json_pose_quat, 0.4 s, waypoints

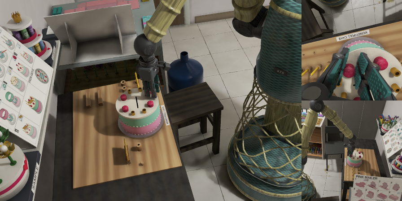R 599 -379 155, 0 0 -100, 94 34 0, 23. Camera 1337 366 1104, -50 -52 -69, -64 76 -11
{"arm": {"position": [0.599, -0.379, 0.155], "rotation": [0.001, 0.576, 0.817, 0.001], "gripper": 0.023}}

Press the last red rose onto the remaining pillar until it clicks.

{"arm": {"position": [0.598, -0.379, 0.144], "gripper": 0.013}}
